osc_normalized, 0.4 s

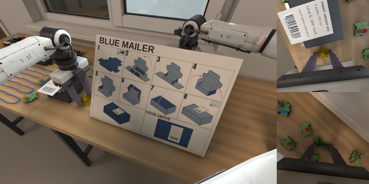R 555 -392 17, 14 -3 -99, -21 -98 0, 59. L 579 46 16, -3 -2 -100, 68 -74 0, 50. Base. Camera 145 -30 439, 65 -26 -71, -37 -93 0

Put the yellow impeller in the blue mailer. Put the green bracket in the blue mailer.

[-0.032, 0.017, 0.425, 0.012, -0.012, 0.016, 0.23, -0.140, 0.103, 0.379, -0.036, -0.050, -0.104, 0.38, 0.000, 0.000, 0.000]
